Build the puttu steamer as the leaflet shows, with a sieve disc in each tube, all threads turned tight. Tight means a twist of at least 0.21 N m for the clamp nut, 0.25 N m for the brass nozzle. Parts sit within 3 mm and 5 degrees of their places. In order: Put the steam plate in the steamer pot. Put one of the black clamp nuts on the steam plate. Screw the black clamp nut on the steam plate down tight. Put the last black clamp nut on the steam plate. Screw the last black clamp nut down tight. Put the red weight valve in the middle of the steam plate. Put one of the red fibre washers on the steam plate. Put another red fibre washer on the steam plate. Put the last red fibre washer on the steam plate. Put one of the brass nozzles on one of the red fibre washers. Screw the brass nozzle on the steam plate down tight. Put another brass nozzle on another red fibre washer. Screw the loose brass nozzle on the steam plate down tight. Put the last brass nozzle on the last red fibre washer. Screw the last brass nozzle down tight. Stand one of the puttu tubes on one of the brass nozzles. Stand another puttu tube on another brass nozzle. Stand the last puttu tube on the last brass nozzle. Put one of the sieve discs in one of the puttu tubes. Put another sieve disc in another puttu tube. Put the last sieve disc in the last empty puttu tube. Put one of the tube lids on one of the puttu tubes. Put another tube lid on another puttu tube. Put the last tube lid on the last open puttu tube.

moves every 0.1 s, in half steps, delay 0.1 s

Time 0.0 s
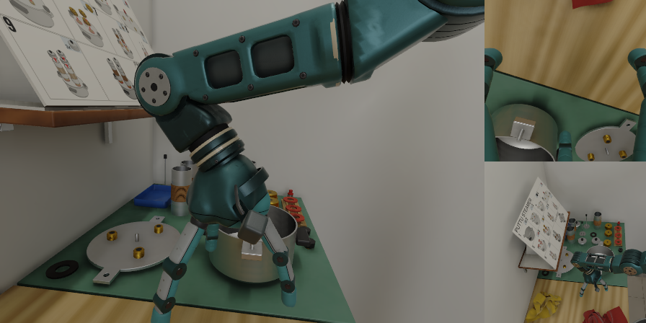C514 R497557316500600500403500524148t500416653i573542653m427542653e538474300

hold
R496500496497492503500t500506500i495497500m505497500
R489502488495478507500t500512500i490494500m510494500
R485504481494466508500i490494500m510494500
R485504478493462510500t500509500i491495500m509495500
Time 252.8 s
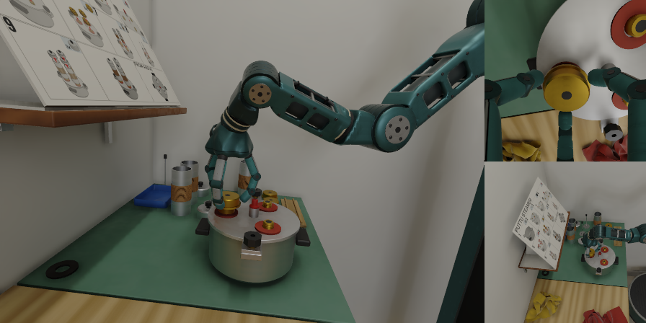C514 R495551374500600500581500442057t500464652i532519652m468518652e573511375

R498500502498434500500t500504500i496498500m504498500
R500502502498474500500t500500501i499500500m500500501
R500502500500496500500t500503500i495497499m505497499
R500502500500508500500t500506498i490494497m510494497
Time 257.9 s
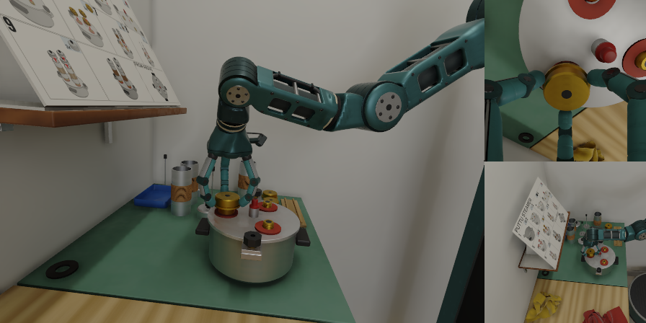C514 R495552374500600500527500404057t500464652i533519652m468519652e564501371

R500502502500390500500t500502500i498499500m502499500
R500502502500392502500t500504500i496498500m504498500
R500500502500400502500
R500500502500434502500t500504500i496498500m504498500
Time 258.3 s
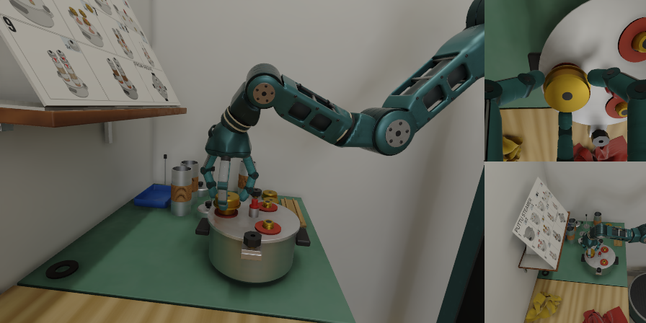C514 R495552374500600500591500458054t500466652i531518652m469518652e574513377

R500500502498472500500i499499500m500500501
Ri496498499m504497499
R500502500500506500500t500505498i491495497m509495497
R500502500500532500500t500508497i487493495m514492494
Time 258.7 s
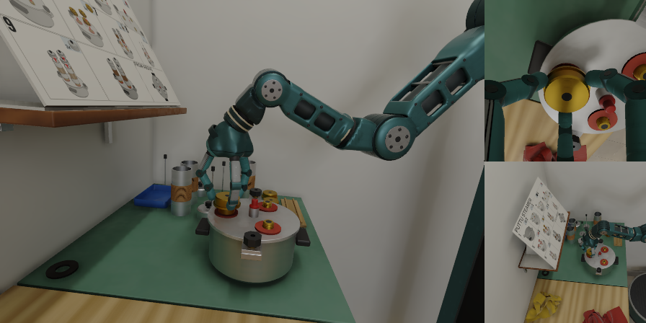C514 R495552374500600500597500478051t500469652i530517652m470518653e575513378

R502500500500562500500i488493496m513492495
R500500500500578500500
R500500498502576500500
R500498498500550500500
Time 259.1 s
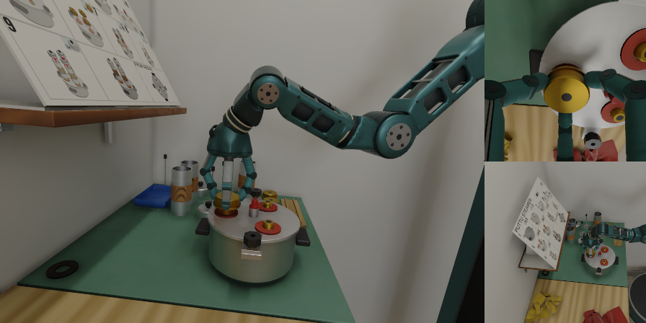C514 R495552375500600500580500439048t500470651i529517652m471517652e572510374

R500498498500520500500
hold
hold
Rt500513496i482489493m519489493
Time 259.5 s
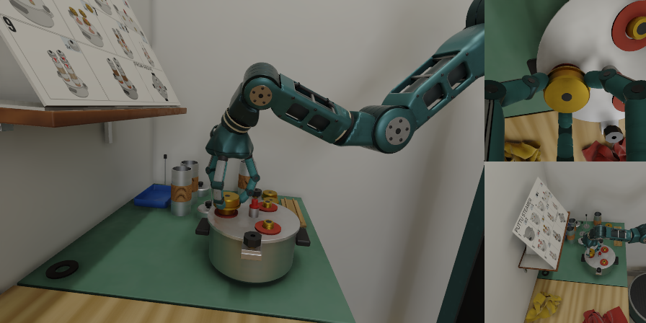C514 R495552375500600500569500428048t500470651i529517652m471517652e571509373

Rt500519492i475486488m526485487
R500500500500508500500i474485488m527484487
R500502500500522500500
R500504498500532500500
R500504498500536500500
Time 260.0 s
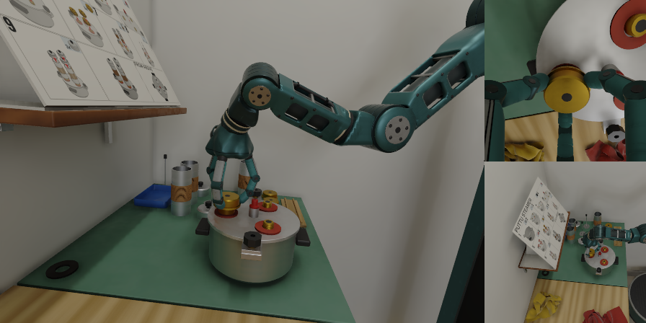C514 R495552375500600500562500422047t500470651i528516652m471517652e569508373

R500504498500536500500
R498504498500536498500
R498504498500536498500
R498504498500536500500
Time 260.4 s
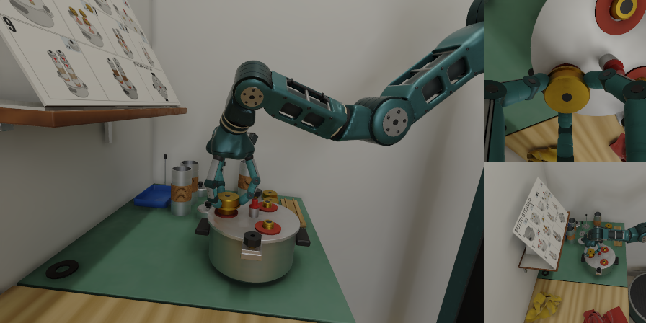C514 R495552375500600500541500409047t500470651i528516652m472516652e566503371

R498504498500538500500
R498504498500538500500
R498504498500538500500
R498504498500538500500
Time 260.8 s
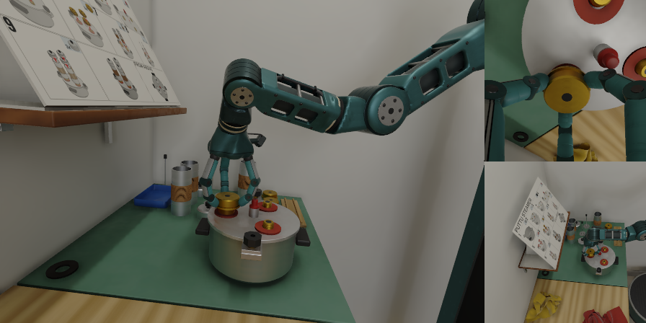C514 R495552375500600500517500401047t500471651i529516652m471516652e562499370

R498502498500532500500
hold
hold
Rt500518493m524486488
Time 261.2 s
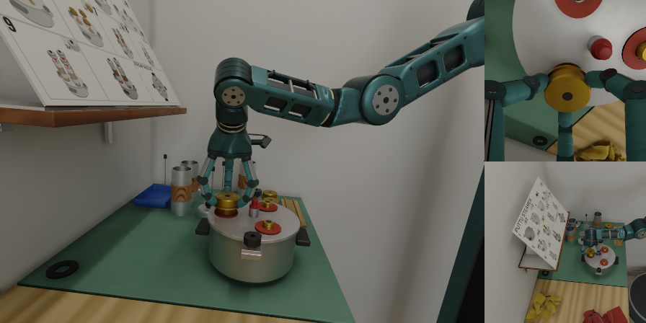C514 R495552375500600500502500400047t500471651i529517652m473516652e560496370

hold
Rt500509497i486492495m513493495
Rt500500499i499500500m501500500
Rt500499500i501500500m499500500
Rt500499500i501500500m498501500
Rt500499500i501501500m498501500
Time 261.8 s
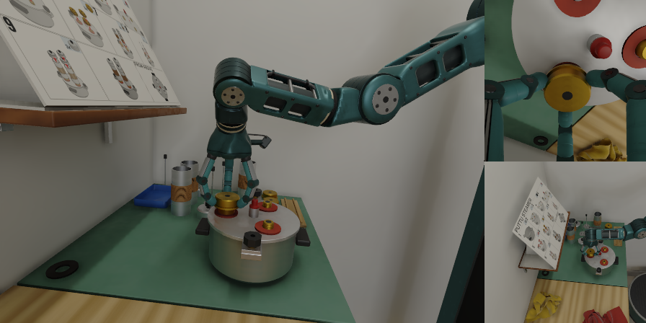C514 R495552375500600500501500400051t500468651i531518652m471516652e560496370

Rt500498500i502501500m498501500
Rt500493500i505503500m495503500
Rt500492501
Rt500495501i502501500
R500500500t500498501m498501500
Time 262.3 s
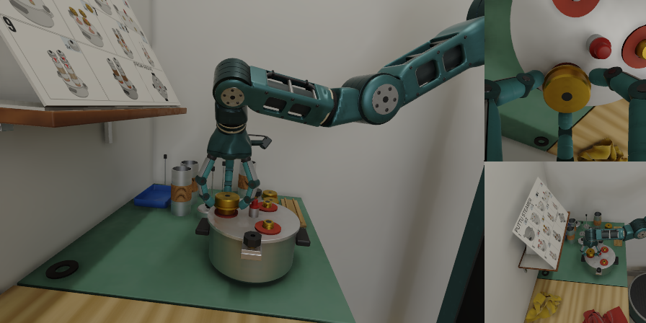C514 R495552374500600500500500400063t500461652i536521652m467519652e560496370

R500492500
R500478500
R500466500
R500464500
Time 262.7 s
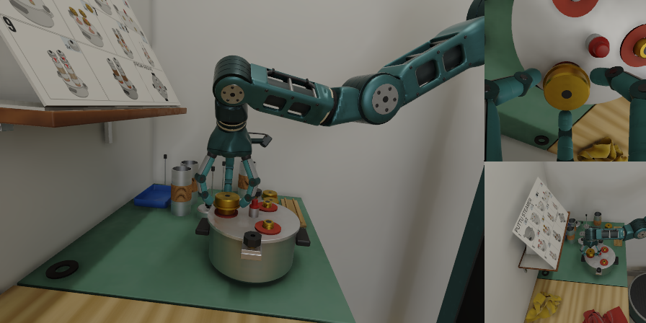C514 R495550374500600500500500400064t500460653i535520652m466520652e560496370

R500472500
hold
hold
hold
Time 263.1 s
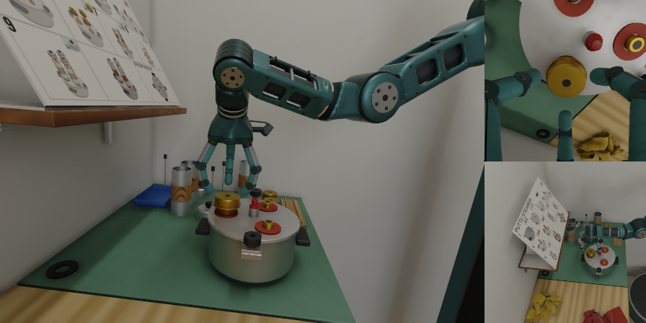C514 R495545374500600500500500400064t500460653i535520652m466520652e560495370

R503490516500496500500t500498500i501501500m498501500
R506482535500494500500
R516486566498490500500t500498500
R525496587498486500500
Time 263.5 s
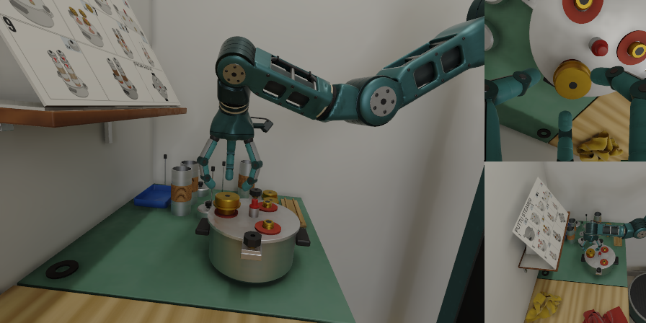C514 R496543379500600500503500400066t500459653i536521652m464521652e560497372

R534508600500484500500
R536514599500486500500
R539520597500486500500
R541524592500486500500
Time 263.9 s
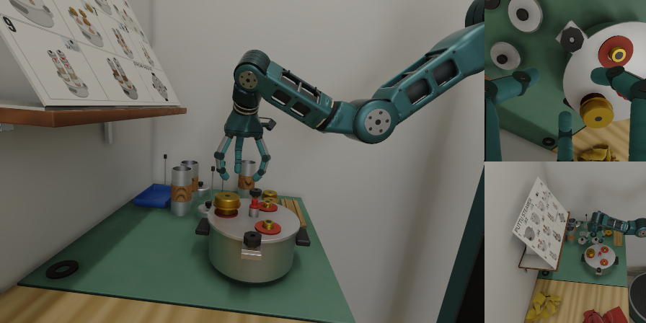C514 R504545401499600498515499401067t500458653i536521652m464521652e569508384

R546528591500484500500
R550528589500484500500
R554530586502484500500
R553532584502484500500
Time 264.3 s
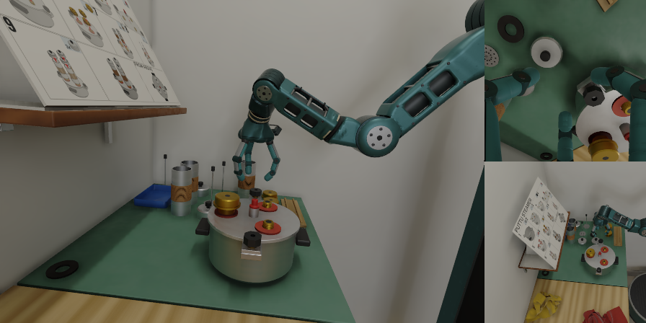C514 R514551420500600498526499403067t500458653i536521652m464521652e579516393

R555538582502482500500
R554542578500482500500
R553550572502480500500
R548554565502478502500
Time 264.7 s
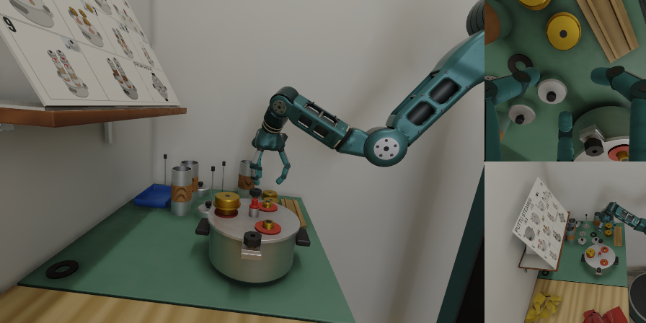C514 R523558434500600499537499407067t500458653i536521652m464521652e587521398

R535552547502480502500
R519540529502484500500
R506524513502490500500
hold
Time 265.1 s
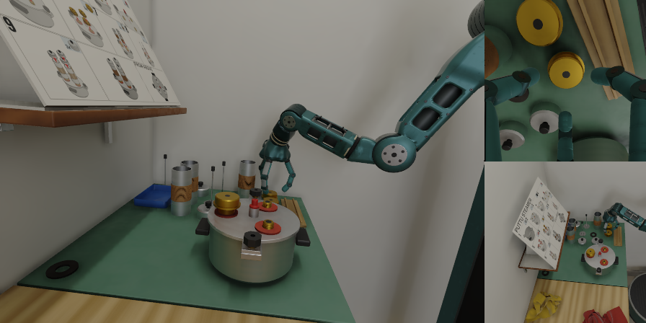C514 R530568443500600500549500413067t500458653i536521652m464521652e596525400

hold
hold
R502516500
R502532500
R502540500
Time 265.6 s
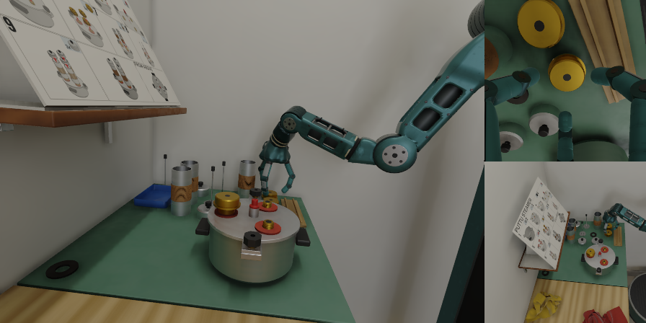C514 R530570443500600500550500413067t500458653i536521652m464521652e597525400

R502538500
R502534500
R500530500
R500518500
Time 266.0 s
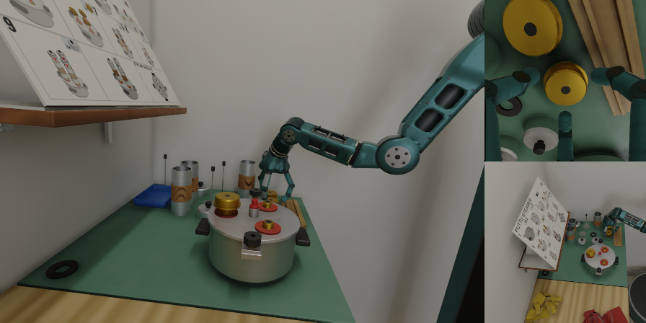C514 R530578443500600500549500413067t500458653i536521652m464521652e598526399

hold
hold
Rt500503500i498499500m502499500
Rt500505500i496498500m504498500
Rt500505500
